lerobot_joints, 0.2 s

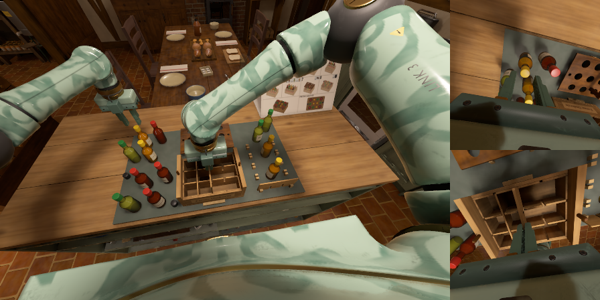R joints 109 5 -123 105 118 -66 111, 359 3 134, -2 0 -100, 0 -100 0, 3. L joints 81 32 -76 62 114 -112 65, 582 272 165, -1 1 -100, 0 -100 -1, 34. Torso joints 427. Base. Camera 110 -11 573, 57 -9 -82, -16 -99 0
{"right_j1.pos": 109.3, "right_j2.pos": 4.6, "right_j3.pos": -122.5, "right_j4.pos": 105.2, "right_j5.pos": 118.1, "right_j6.pos": -65.8, "right_j7.pos": 110.7, "right_grip.pos": 2, "left_j1.pos": 81.1, "left_j2.pos": 32.0, "left_j3.pos": -76.4, "left_j4.pos": 61.8, "left_j5.pos": 113.8, "left_j6.pos": -111.9, "left_j7.pos": 65.0, "left_grip.pos": 31, "t1.pos": 427.0, "forward.pos": 0.0, "left.pos": 0.0, "turn_left.pos": 0.0}

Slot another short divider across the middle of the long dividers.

{"right_j1.pos": 108.0, "right_j2.pos": 4.1, "right_j3.pos": -123.3, "right_j4.pos": 104.6, "right_j5.pos": 116.5, "right_j6.pos": -65.1, "right_j7.pos": 111.0, "right_grip.pos": 0, "left_j1.pos": 81.1, "left_j2.pos": 32.0, "left_j3.pos": -76.4, "left_j4.pos": 61.8, "left_j5.pos": 113.8, "left_j6.pos": -111.9, "left_j7.pos": 64.9, "left_grip.pos": 31, "t1.pos": 427.0, "forward.pos": 0.0, "left.pos": -0.2, "turn_left.pos": 0.0}
